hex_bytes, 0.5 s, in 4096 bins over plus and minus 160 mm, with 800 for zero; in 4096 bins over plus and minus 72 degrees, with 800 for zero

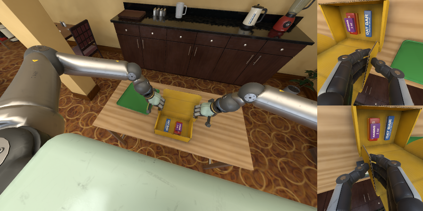R 241 577 321, -25 93 29, -94 -30 17, 0, tips 0 -10 144, 23 5 147, 0 6 147, -23 7 147. L 5 579 384, 36 93 12, -89 30 33, 0, tips 0 10 144, 23 -5 145, 0 -7 146, -23 -8 147. Base. Head 16 56. Camera 799, 0 83 56, 100 0 0

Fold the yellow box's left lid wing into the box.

97680D89E78D6787FAFFF8008008008008008008008008008008008009787F589587E673808FFF8008008008008008008008008008008137ED800800800800800
